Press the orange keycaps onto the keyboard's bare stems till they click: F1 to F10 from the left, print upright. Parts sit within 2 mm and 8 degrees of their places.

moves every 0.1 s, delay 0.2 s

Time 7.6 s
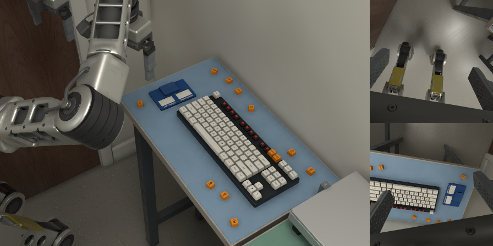C549 R467683449500600500418500558110e461647380 L411710514500600500582500442110e345669540

hold
B500500497
B500500491
B500500482
B500500472
R500500499 B500500463
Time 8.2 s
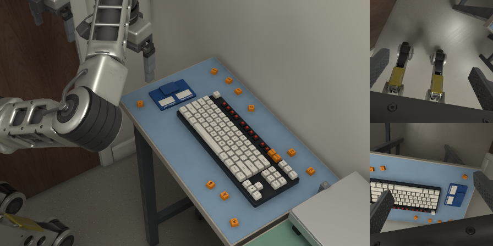C549 R468683447500600500419500559110e461647379 L413710513500600500581500441110e347669540

L501500499 B500500455
B500500447
B500500440
R500500499 B500500435
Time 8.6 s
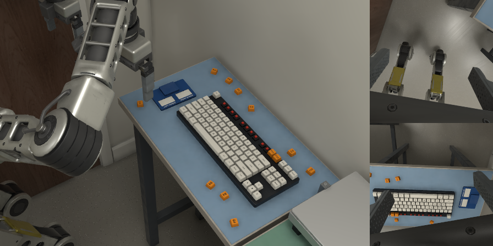C549 R469683433500600500427500568110e454648367 L422710505500600500573500432110e358669540

B500500430
B500500425
B500500422
B500500421
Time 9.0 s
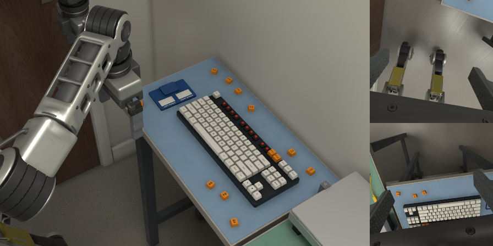C549 R466683409500600500443500582110e439648348 L436710489500600500557500418110e380669537

B500500420
B500500420
B500500421
B500500424
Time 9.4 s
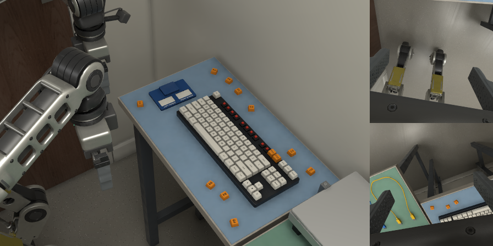C549 R457683382500600500464500593110e417648330 L447710467500600500536500407110e404669527

B500500428
R500500500 B500500433
B500500438
B500500444
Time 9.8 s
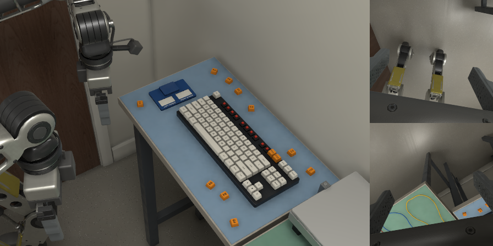C549 R443683359500600500486500599110e391648318 L452710445500600500513500401110e425669512

B500500451
B500500459
B500500468
R501500501 B500500477
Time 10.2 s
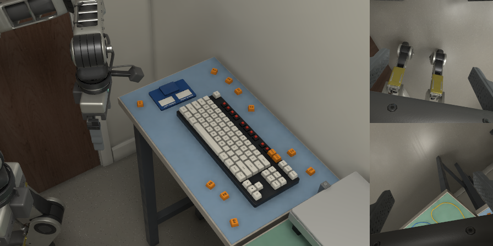C549 R430683345500600500503500600110e370648313 L453710428500600500497500400110e438669499

L500500501 B500500486
R501500501
B501500505
B504500514
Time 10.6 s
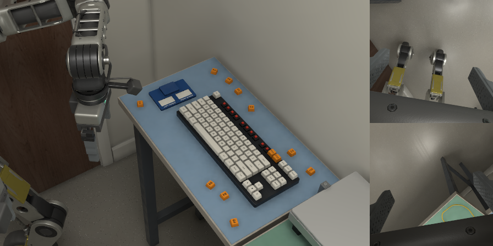C549 R424683341500600500509500600110e361648312 L453710422500600500491500400110e442669492

B506500522
L501500501 B508500530
B511500538
R501500501 L500500501 B513501546
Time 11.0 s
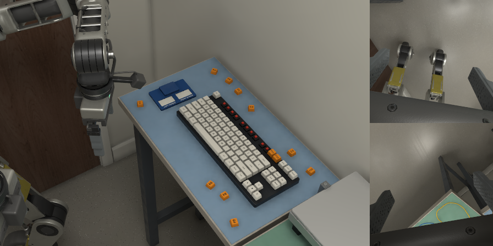C549 R431683344500600500504500600110e367647312 L455710427500600500496500400110e442669495

B515501553
B516501560
B517501565
B519501570
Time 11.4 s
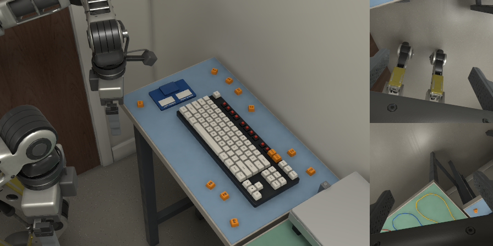C549 R449683357500600500489500599110e389647315 L460710442500600500511500401110e437669507

L500500501 B520501574
B521502577
R500500501 B522502579
B522502581
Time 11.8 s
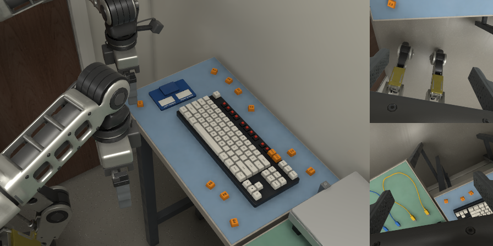C549 R472683380500600500468500595110e421647326 L464710466500600500532500405110e428669523

B522501581
B522501580
B521502579
B520502576
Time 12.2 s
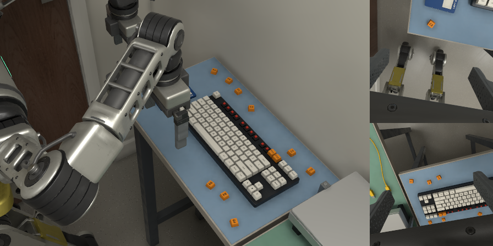C549 R491683412500600500446500584110e455647347 L462710493500600500554500416110e413669540

R499499500 B520501573
B519501568
B517501563
B515501557
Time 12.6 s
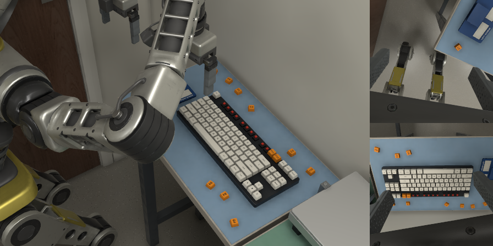C549 R501683444500600500428500569110e481647373 L454710516500600500572500431110e395669551

B514501551
B512501544
B510500536
R500500499 L500500499 B507500527
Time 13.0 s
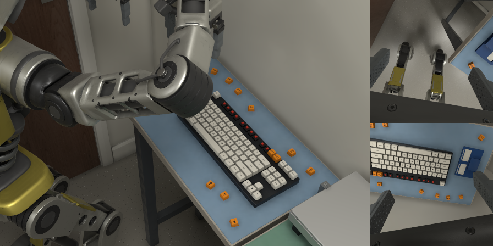C549 R503683469500600500417500556110e497647397 L445710532500600500583500444110e380669557

L501500499 B505500519
R500500498 B503500510
hold
hold
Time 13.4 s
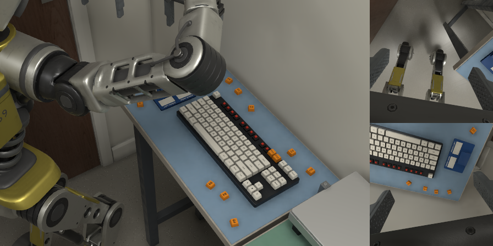C549 R503683480500600500413500549110e503647410 L441710539500600500587500450110e373669559

hold
hold
hold
R504501503500508500460
R509503507500517500460
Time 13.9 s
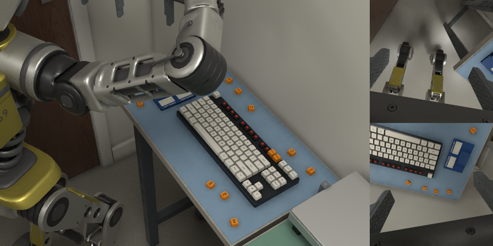C549 R503683480500600500413500549110e503647410 L441710539500600500587500450110e373669559

R516509513500529500463
R523517518500540500500
R527525521500544500500
R528532523500544500500
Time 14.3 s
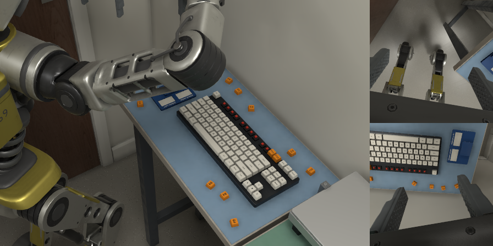C549 R507685483500600500428500570062e503645413 L441710539500600500587500450110e373669559

R528538522500543500500
R527541521500541499500
R525544520501539499500
R522547519501537499500
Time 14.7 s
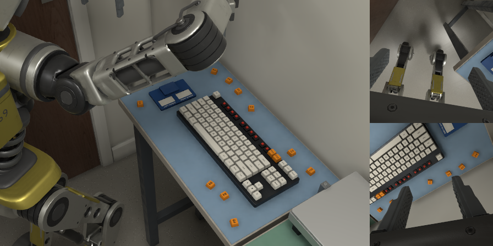C549 R519698492499600499487501599056e504642422 L441710539500600500587500450110e373669559

R519550516501536500500
R516553513501534500500
R512555510500532500500
R508556507500529500500
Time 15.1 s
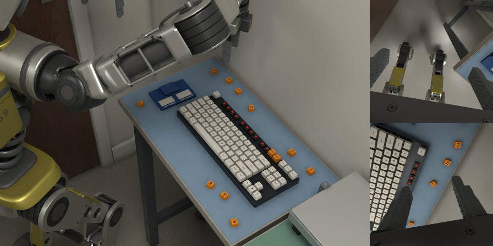C549 R529719500500600499543501590056e507644435 L441710539500600500587500450110e373669559

R505551504501523499500
R502543502501518499500
R500529501501512500500
R500517501500506500500
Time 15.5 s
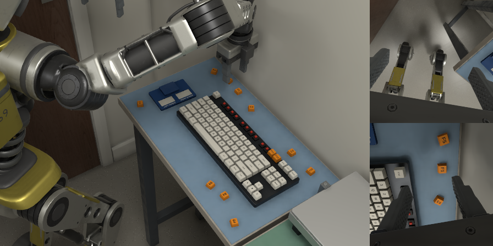C549 R533742503500600499577500564056e510651446 L441710539500600500587500450110e373669559

R500508500500502500500
hold
hold
hold
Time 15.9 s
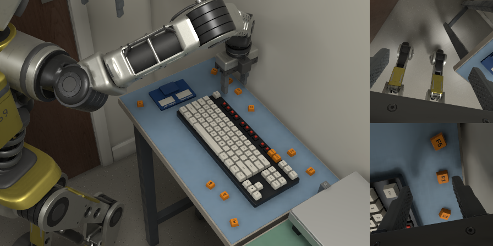C549 R533751504500600499584500554056e511655450 L441710539500600500587500450110e373669559

R501507500500501500500
R502515500501501500500
R501516501
R500512500
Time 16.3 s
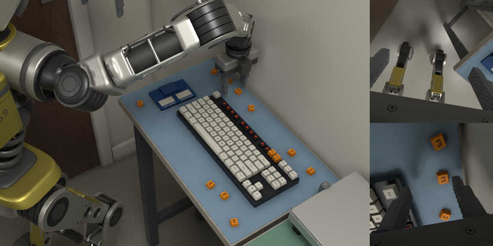C549 R533753504500600500584500554056e511655450 L441710539500600500587500450110e373669559

R500507500
hold
hold
R500500500500500500460
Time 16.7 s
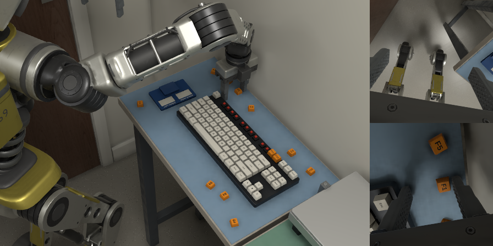C549 R534758504500600500584500554056e512658451 L441710539500600500587500450110e373669559

R500500500500500500460
R500500500500500500460
hold
hold
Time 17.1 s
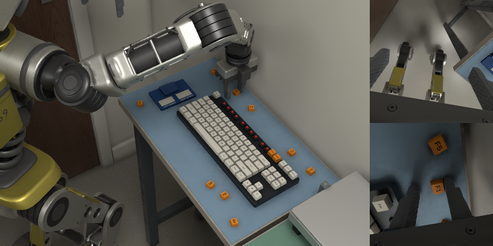C549 R534758504500600501584500554020e512658451 L441710539500600500587500450110e373669559

hold
R500500500500500500494
R500494500
R500485500
R498472497
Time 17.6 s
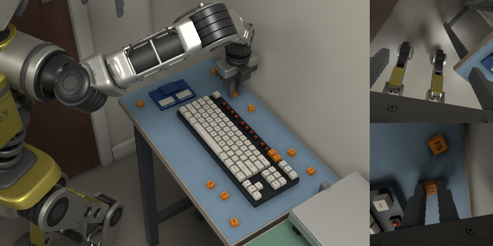C549 R534758504500600501584500554016e512658451 L441710539500600500587500450110e373669559

R495464492
R490470480
R484483469499500500490
R484500469
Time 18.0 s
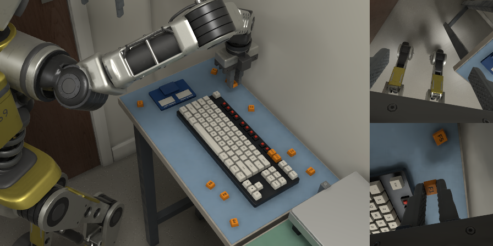C549 R532745501500600501584499554016e510652446 L441710539500600500587500450110e373669559

R487512476
R493515487
R497512495
hold
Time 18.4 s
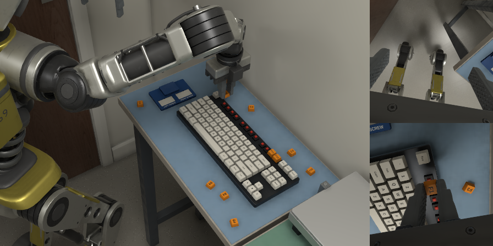C549 R526746489500600500584500554016e509648434 L441710539500600500587500450110e373669559

R500502500
hold
hold
R501505500500501500500
R502510500
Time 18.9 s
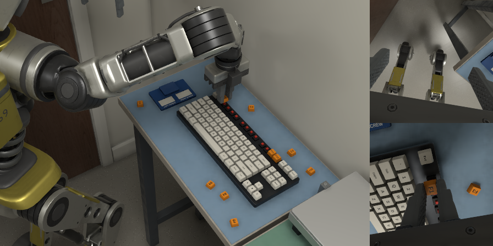C549 R525748489500600500584500554016e509649435 L441710539500600500587500450110e373669559

R502511501
R501509500
R500510500
R500514500
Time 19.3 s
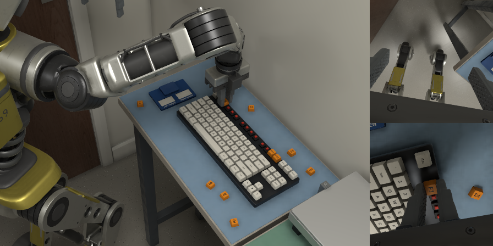C549 R526752489500600500585500553016e510650436 L441710539500600500587500450110e373669559

R501513500
R501513500
hold
hold
R501507500
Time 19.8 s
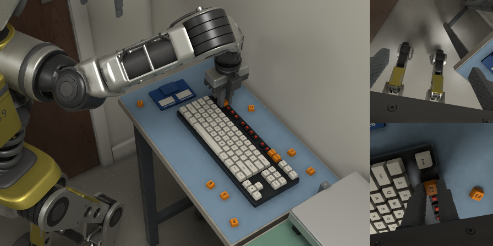C549 R526753489501600500585500553016e510651437 L440710539500600500587500450110e373669559

R501501500500500501510
R501500500500500500508
hold
R499499500500500500500
R500498501
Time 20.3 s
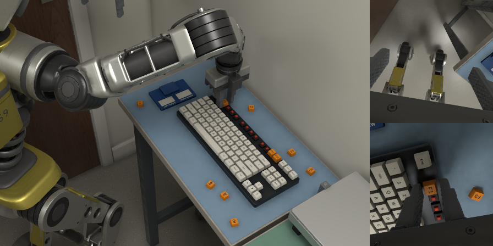C549 R526753489500600500585500553024e510651436 L441710539500600500587500451110e373669559

R501493500500497500500
R503487497500491500500
R513485487500477500500
R526487476500464500500
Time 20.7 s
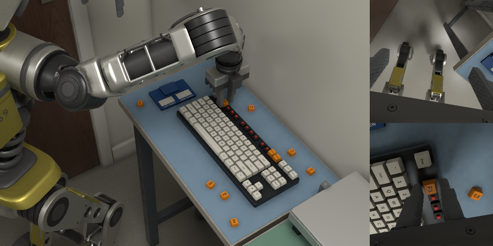C549 R526751489500600500584500555024e510650436 L441710539500600500587500450110e373669559

R537492466500462500500
R543496460500465500503
R544499458499468500500e501521470
R545501458499469500500e500519477
